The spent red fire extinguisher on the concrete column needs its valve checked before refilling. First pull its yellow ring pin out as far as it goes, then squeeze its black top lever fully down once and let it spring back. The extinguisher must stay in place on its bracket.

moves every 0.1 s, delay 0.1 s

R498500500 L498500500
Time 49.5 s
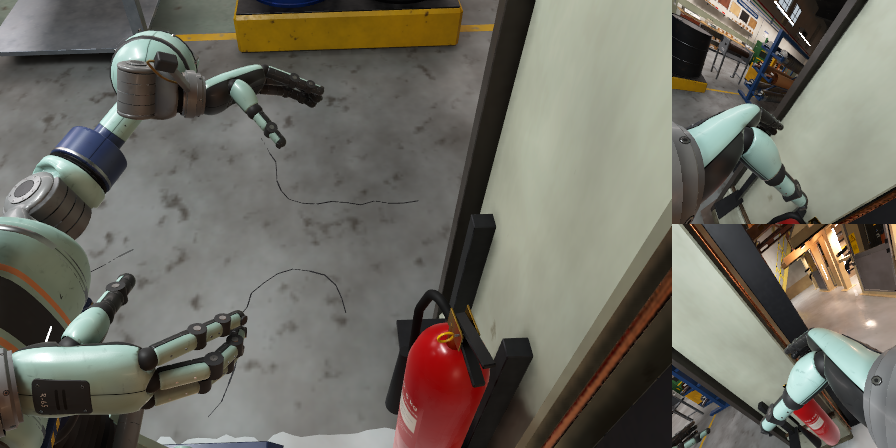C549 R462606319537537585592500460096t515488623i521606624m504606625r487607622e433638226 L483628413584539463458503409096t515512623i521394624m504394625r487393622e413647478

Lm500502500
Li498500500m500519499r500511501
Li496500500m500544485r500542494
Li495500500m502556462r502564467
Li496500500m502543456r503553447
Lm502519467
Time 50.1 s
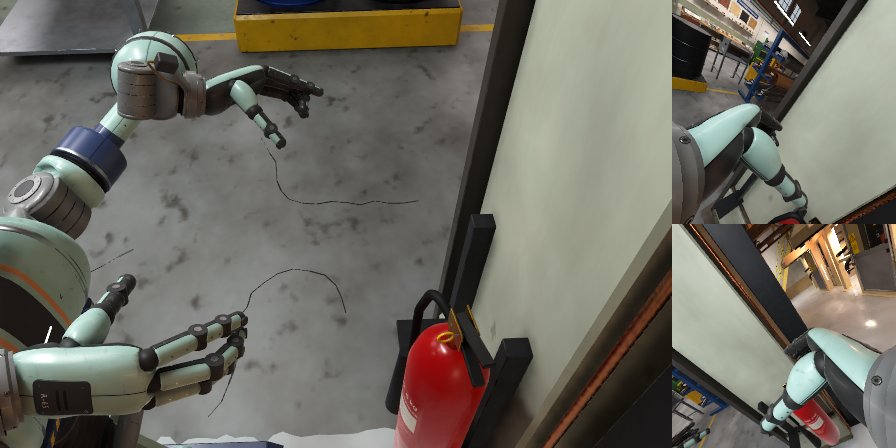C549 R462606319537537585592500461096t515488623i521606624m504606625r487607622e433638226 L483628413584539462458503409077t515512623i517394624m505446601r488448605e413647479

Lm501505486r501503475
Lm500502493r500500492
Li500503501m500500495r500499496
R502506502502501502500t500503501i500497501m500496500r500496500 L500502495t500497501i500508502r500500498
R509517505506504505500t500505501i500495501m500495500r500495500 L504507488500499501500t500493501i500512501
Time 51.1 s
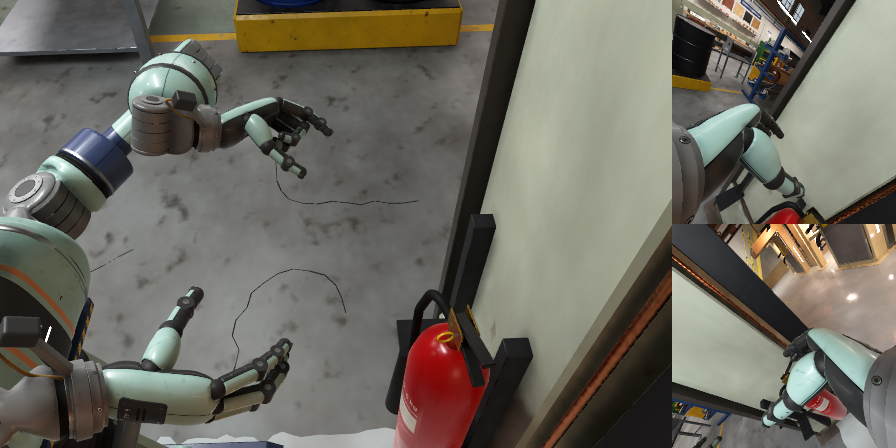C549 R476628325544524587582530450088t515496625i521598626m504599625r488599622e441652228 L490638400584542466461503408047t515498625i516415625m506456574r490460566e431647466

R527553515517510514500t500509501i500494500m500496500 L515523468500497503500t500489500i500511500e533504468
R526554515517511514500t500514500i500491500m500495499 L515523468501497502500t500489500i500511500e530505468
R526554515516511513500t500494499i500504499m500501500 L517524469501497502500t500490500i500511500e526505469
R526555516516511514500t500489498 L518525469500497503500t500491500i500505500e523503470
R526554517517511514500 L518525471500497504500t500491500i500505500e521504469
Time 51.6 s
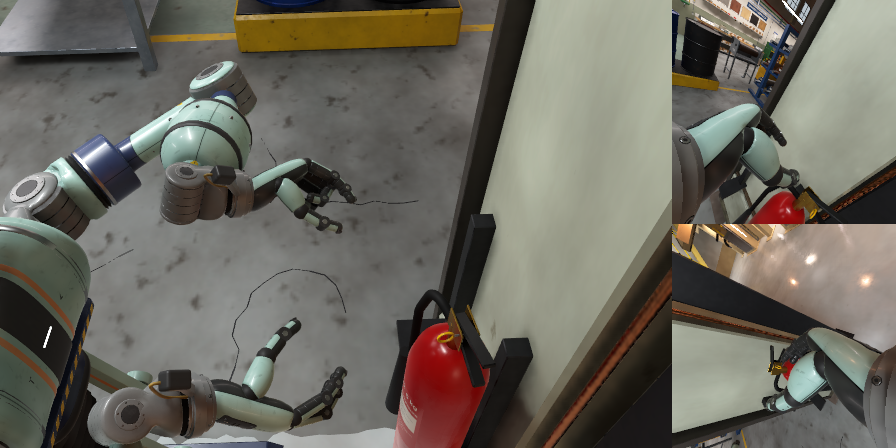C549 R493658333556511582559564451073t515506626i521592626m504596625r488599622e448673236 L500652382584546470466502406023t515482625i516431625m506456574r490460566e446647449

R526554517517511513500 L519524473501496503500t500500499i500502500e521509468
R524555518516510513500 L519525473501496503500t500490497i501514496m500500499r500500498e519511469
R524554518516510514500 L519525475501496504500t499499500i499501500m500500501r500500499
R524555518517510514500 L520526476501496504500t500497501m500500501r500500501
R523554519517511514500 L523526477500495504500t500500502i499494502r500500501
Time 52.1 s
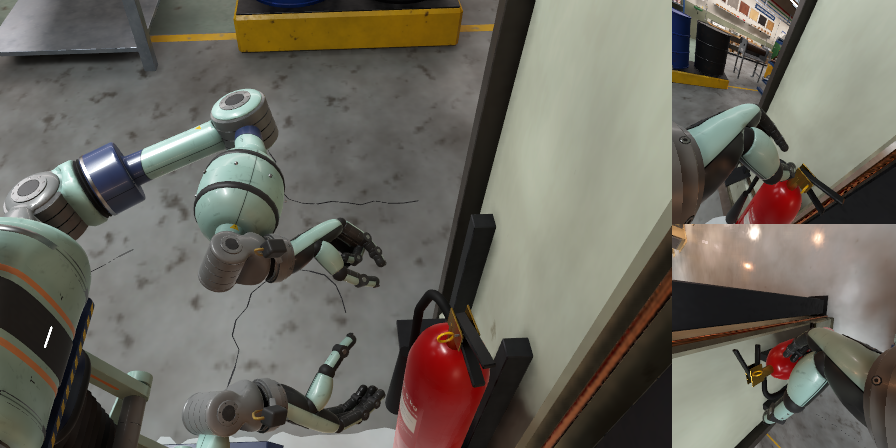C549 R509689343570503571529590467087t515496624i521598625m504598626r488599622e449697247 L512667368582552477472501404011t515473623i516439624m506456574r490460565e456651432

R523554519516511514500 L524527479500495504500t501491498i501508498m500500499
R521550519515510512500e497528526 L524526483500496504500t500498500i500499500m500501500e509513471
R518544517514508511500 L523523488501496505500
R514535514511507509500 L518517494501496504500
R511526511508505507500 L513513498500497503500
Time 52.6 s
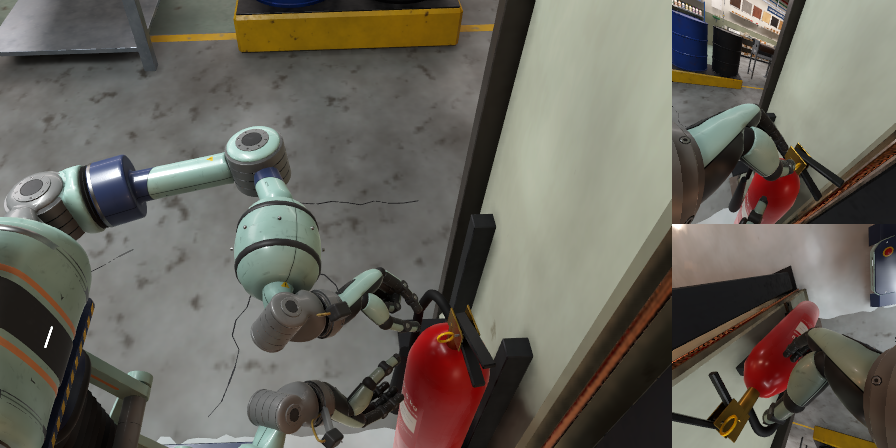C549 R521717352582503558503600492087t515496624i521598625m504598626r488599622e446712260 L526681359579560486482501402010t515471624i515436625m506457575r490460566e460657418

R506515507505503504500 L508507500
Lm500499500
R499500500 L498499500500500500500
hold
hold
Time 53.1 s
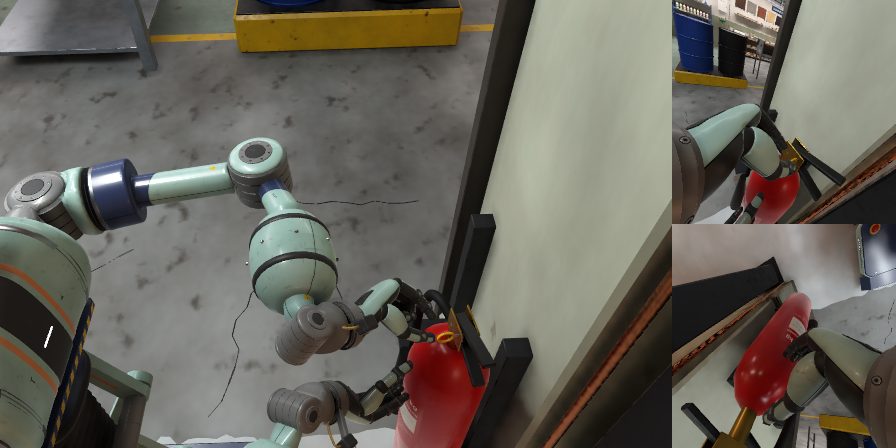C549 R524723355584503554497600498087t515496624i521598625m504598626r488599622e446715262 L530684359578561488484500401011t515472625i515435625m506456575r490460566e461658416

hold
R498498500
R497497501 L497499500
hold
hold
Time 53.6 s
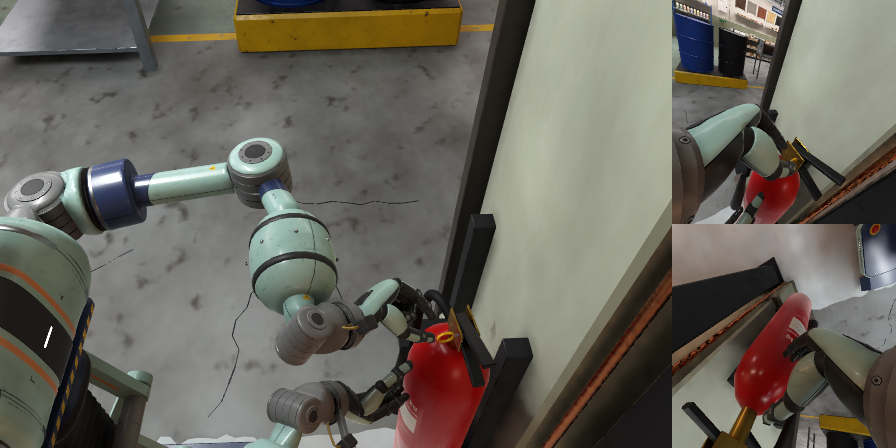C549 R524722355584503554497600498087t515496624i521598625m504598626r488599622e446715262 L529684359578561487484500401011t515472625i515435625m506456575r490460566e461658417

hold
R499500500
R503502501 L498505500
R508504502 L498510499
R510503504 L503513500
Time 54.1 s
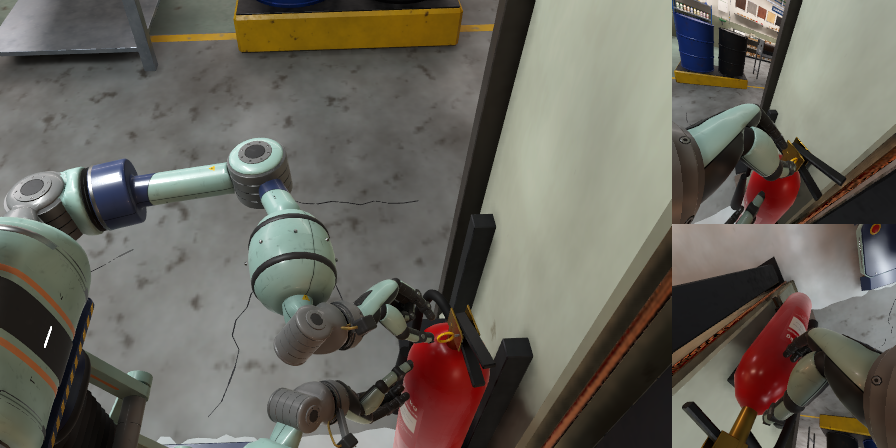C549 R525723355584503554497600498087t515496624i521598625m504598626r488599622e446715263 L529686359578561488484500401011t515472625i515435625m506456575r490460566e461659416

R510502505 L508514502
R508501503 L511513503e501507495
R504500502 L512511503
R501499501500501500500 L509507502
Rm500501500 L506506502
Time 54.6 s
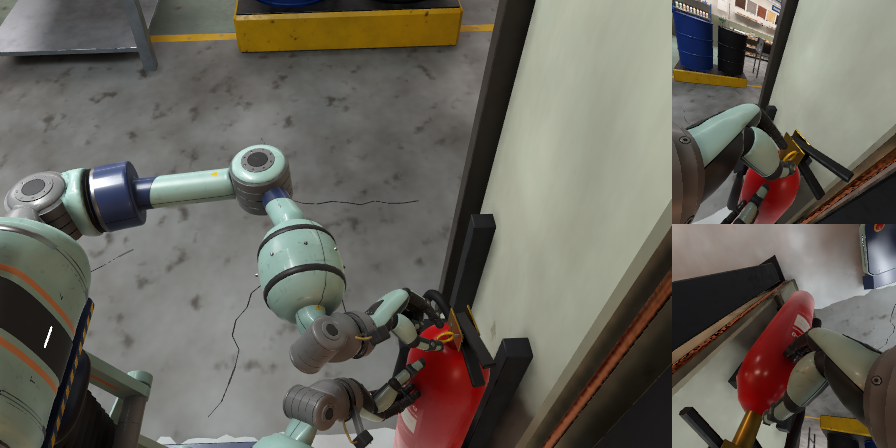C549 R529724356584504554497600498087t515496624i521598625m504597625r488599622e448714266 L535693360578561488484500401012t515472625i515435625m506456575r490460566e461662416

hold
Rm500502500
Lt500498500i500501500
Lt500494500i500505500
hold
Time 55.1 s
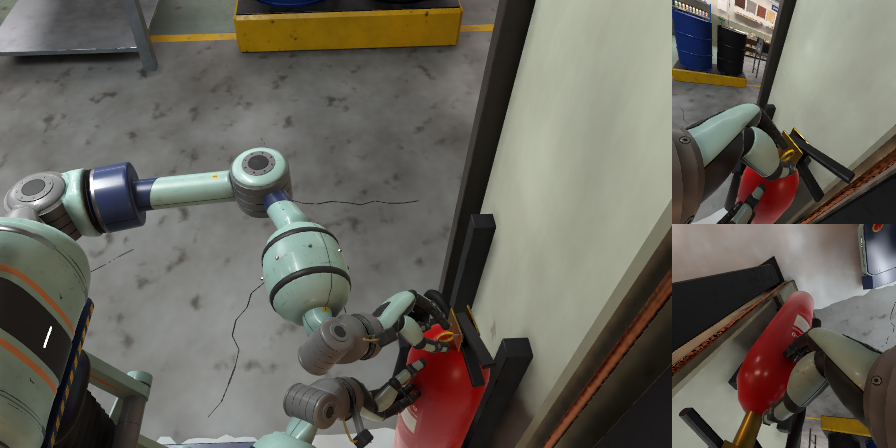C549 R529724356584504554496600498087t515496624i521598625m504597625r488599622e448714266 L536694360578561487484500401011t515471625i515435625m506456575r490460566e461663416

Rm501503501 Lt500495500i500505500
Lt500495500i501505500
R501499501 Lt500495500i501505500
Lt500495500i501505500
Lt500495500i500505500
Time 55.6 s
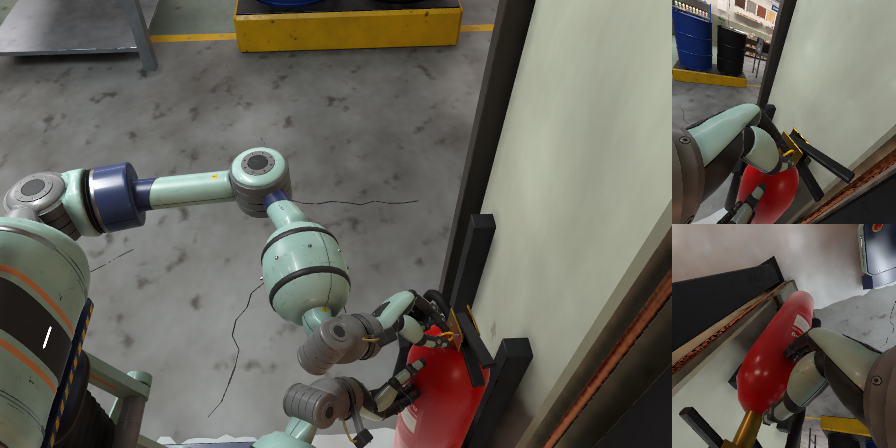C549 R529724357584504554496600498087t515496624i521598625m504598625r488599622e448714266 L536694360578561487484500401000t515463625i516443626m506456575r490460566e461663416

L500500500t500499500i500505500
Rm500503501 Lt500497499i500503500
L499500501t501487495i502510495m500500498r500500499
Lt502475489i504521489m500500497r500500497
L498499501t502475489i504520489m500500497
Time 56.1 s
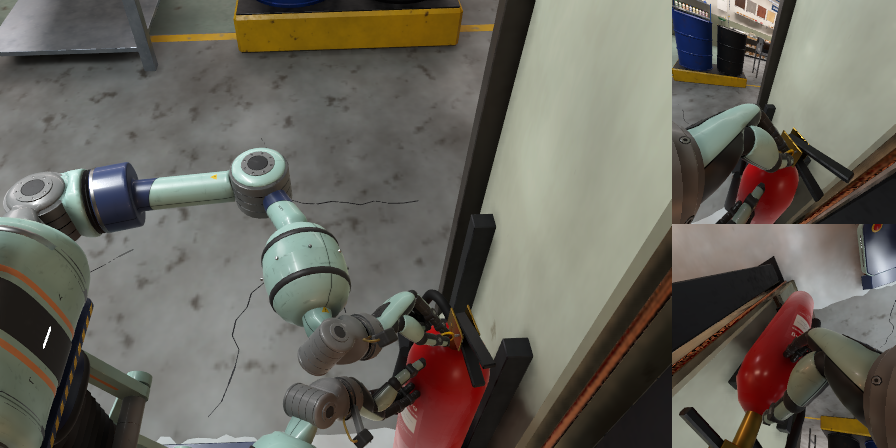C549 R529724356584505554496600498087t515496624i521598625m504598625r488599622e448714266 L536694360578561487484500401000t515460624i517450625m506456574r490460566e461663416

Rm500504500 L495497501t503473487i504521488m500500497r500500497
L491495502t503471485i505523486m500500497r500500497
L487494502t503468482i506527483m500500497
Rm501506501 L483493501t502466479i507530480m500500497r500500497
L480492501t502464477i507531478m500500497r500500497
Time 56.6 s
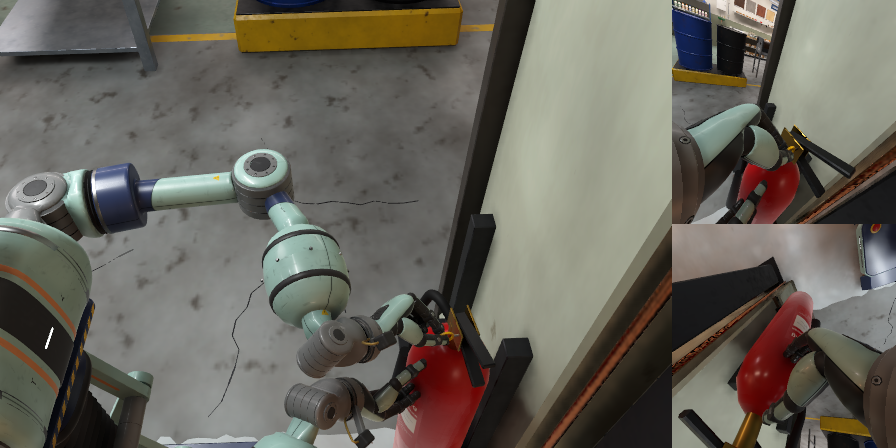C549 R529725356584505554495600498086t515496624i521598625m503596625r488599622e448714266 L535695359578562487484500401000t519456623i517452623m506456569r490460561e461663416

Rm502507502 L479492501m500500497
Rm502504500 L484491502t501466479m500500497r500499497
L488491502t498467479i507529479m500500497
L491490502m500500497
Lm500499498r500499499
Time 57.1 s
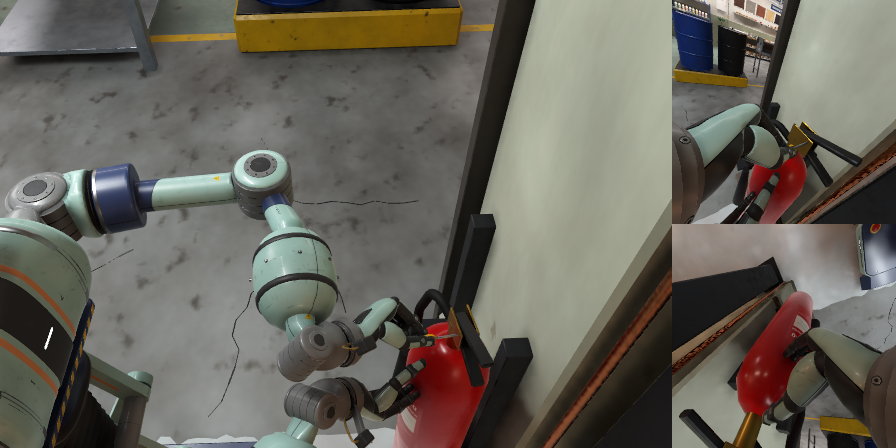C549 R529725356584506554495600498088t515496624i521598625m503599625r488599622e448714266 L529696358577562487483500401000t524453622i518454622m506456564r490459557e461664416

Rm502504501
Lr500498499
Rm503504501 Lt498475486i505523486r500499500
Lt499491496i502508496r500501500
Lt499500500i500499500
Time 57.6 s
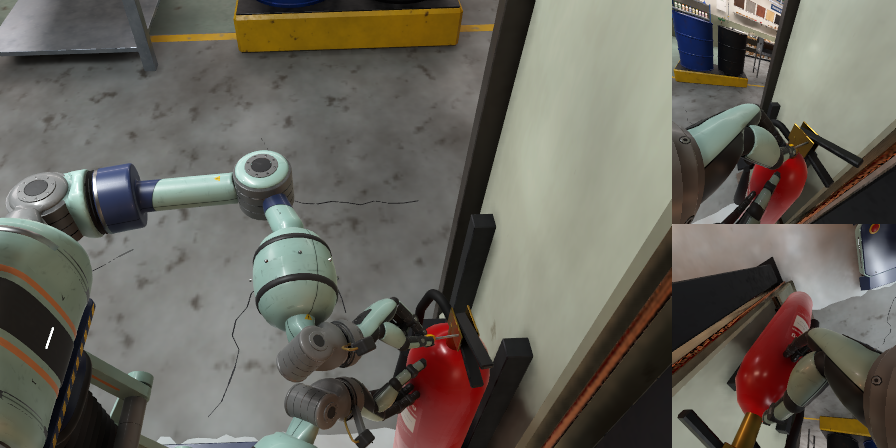C549 R529725356584506554495600498088t515496624i521598625m504599625r488599622e448714266 L529696358577562487483500401000t525453622i518454622m506455563r490457556e461664416

Lt499500500
Rm502503501 Lt497499499i499501499
Lt500497498i500503498
Lt500498498i500503498
Rm501501501 Lt497504499i499498499m500500502r500500503
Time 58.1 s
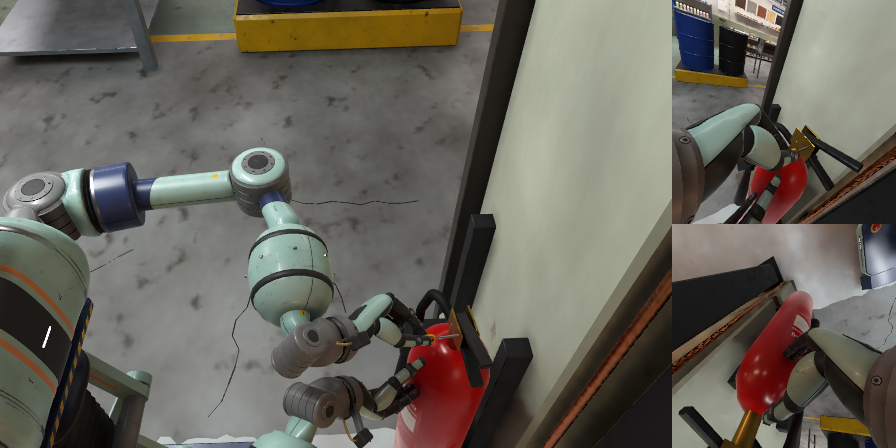C549 R529724357584505554496600498089t515496624i521598625m505600625r488599622e448714266 L528693359578562487484500401000t524459624i517446624m506455563r490458556e461664417

Rm501501501 Lt493507500i499494500m500503504r500501505
R502499500500500498500m501500501 Lt491509500i499492500m500503506r500501508
Lt493507501i498491501m500501507
Lt497503501i499496501r500500505
R502499499m501499500 L499500500t499505501i499496501m500500503
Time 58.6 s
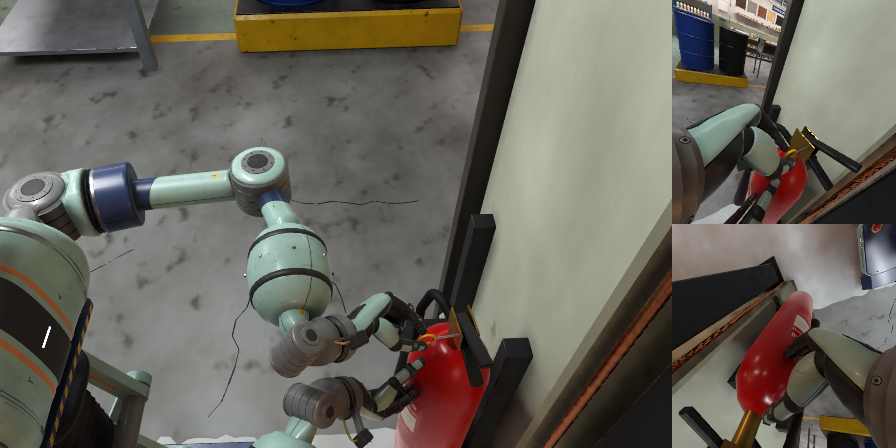C549 R529724357584505554496600498088t515496624i521598625m504600626r488599622e448714266 L527693359578561487484500401006t515468623i515437624m506457570r490460564e461663417

R500496491 L495498500500501500500t500507501i500494501m500500502e500498499
R499492482m501499500 L489494500500502500500t500510500i500491500m500500502
R498481475500501499500m499499499 L479487502500503500500t500511500i500489500
R500469472 L471482504500505500500t500511500i500489500m500499502
R507462478 L469480510500506500500
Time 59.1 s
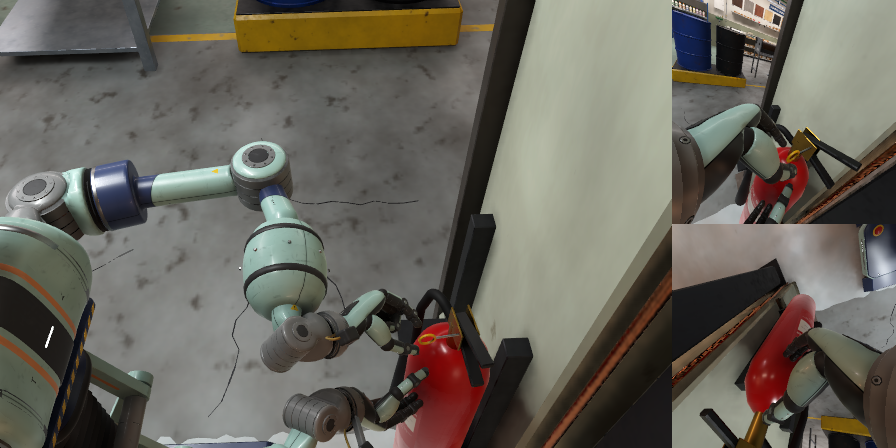C549 R530719348584504553497600498088t515496624i521598625m505599625r488599622e447710258 L522689359578561484480500402023t515479624i515426625m506457573r490459566e460661422

R514460486500501500500 L471481516500506500500e493492525
R522462496 L475484521500505501500i500499500e491491528
R528467503 L478485525500505501500e489495530
R529477509 L482487525500505500500e487497532
R525485511 L485489523500504500500
